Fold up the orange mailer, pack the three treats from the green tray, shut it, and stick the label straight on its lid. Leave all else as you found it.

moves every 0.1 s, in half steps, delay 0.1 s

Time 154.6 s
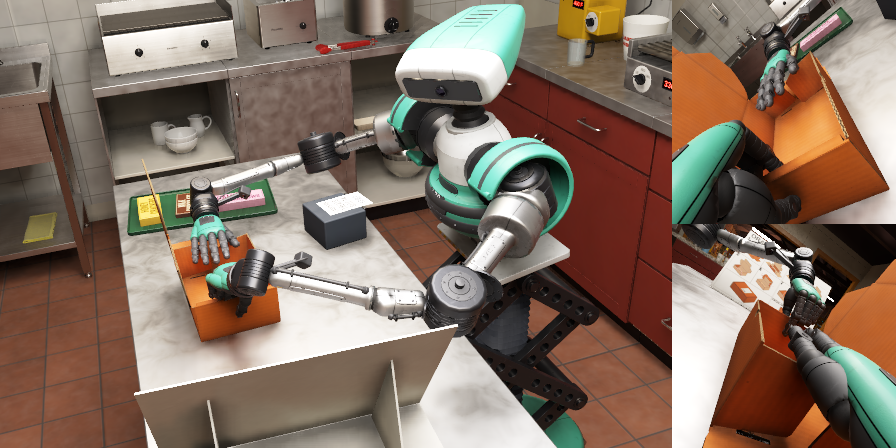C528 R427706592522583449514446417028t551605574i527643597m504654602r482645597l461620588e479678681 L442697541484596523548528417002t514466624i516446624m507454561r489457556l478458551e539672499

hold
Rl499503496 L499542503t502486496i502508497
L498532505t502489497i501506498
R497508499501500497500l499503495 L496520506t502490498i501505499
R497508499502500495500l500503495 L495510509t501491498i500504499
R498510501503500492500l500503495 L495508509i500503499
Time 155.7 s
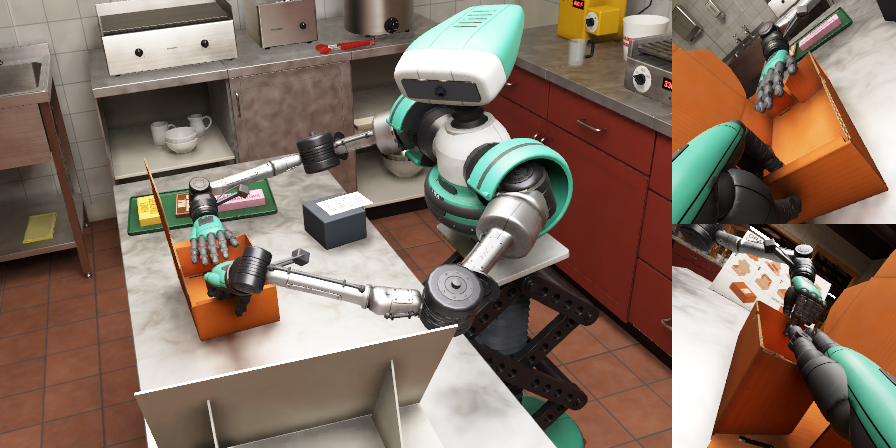C528 R428706592524583451512447416028t551605574i527643597m504654602r482645597l460623585e478677680 L441696542486596523549527417002t514467625i516445625m506456562r489457557l478459552e538672499

Rl499503493 Lm500500503l501500501
Rl498503493
Rl499501496 Lr500501501
hold
R498510501l500499501
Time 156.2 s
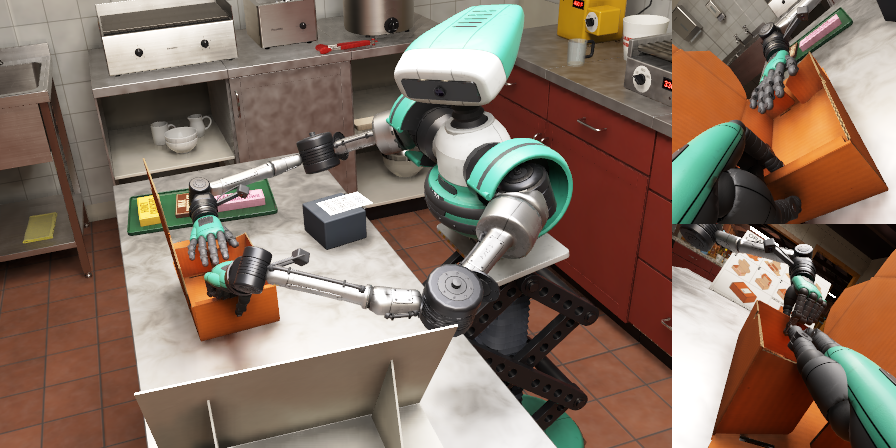C528 R428707592525583451512447416028t551605574i527643597m504654602r482645597l459627576e478677680 L441696542486596523548527417002t514467624i516444624m506456563r490458558l478459553e538672499

Rl500499502
Rl500499503
Rl500498504 L498516501
Rl501498504 L499520498
L499526498m500500503
Rl501499503 L500532500
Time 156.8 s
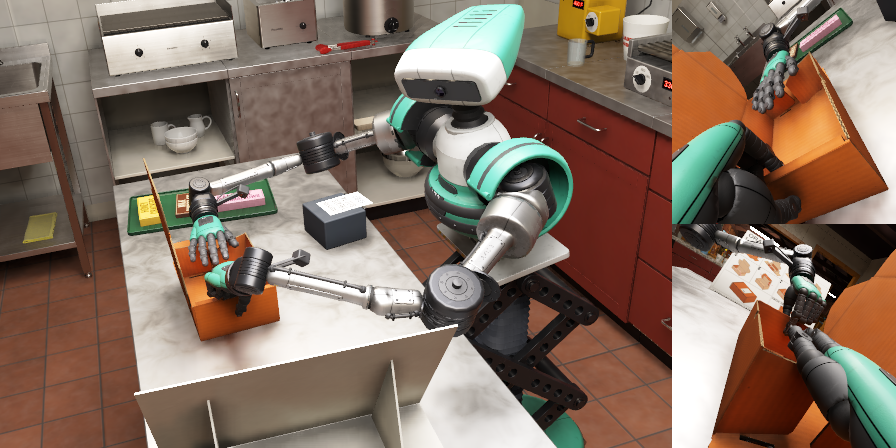C528 R428707592525583451512447416028t551605574i527643597m504654602r482645597l459625581e478677680 L441696542485596523548528417002t514467624i516444624m506456563r490458559l478459553e538672499

Rl500499503 L500538500
L500542500
Rt500499501 L500546500
Rl500498503
L500548500
